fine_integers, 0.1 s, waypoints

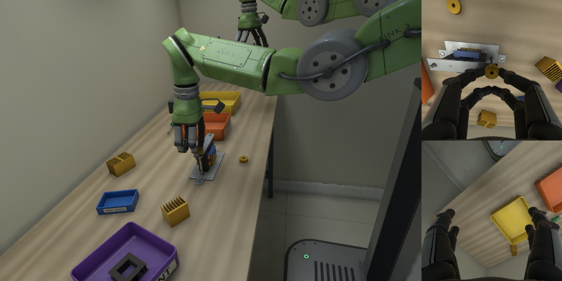R 408 -431 229, 0 0 -100, 55 84 0, 126, tips 18 -74 147, 18 74 147, -18 74 147, -18 -74 147. L 477 96 92, 7 1 -100, -9 100 0, 18, tips 18 17 147, 18 -17 146, -18 -5 143, -18 6 142. Base. Camera 212 621 435, 32 -81 -49, -95 -31 -11
40840,-43052,22886,-8933,-30080,-25,12610,1842,-7385,14667,1842,7367,14673,-1842,7367,14672,-1842,-7367,14673,47657,9557,9222,-1414,30636,66,1799,1782,1660,14672,1842,-1740,14621,-1842,-522,14254,-1842,573,14231,0,0,0

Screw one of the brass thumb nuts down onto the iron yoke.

40801,-43089,22884,-8934,-30080,-36,12610,1842,-7381,14668,1842,7362,14674,-1842,7362,14674,-1842,-7362,14674,46967,8062,9268,12666,28034,-468,385,1804,-147,13896,1842,759,13550,-1842,763,13623,-1842,-725,13552,5,-22,0
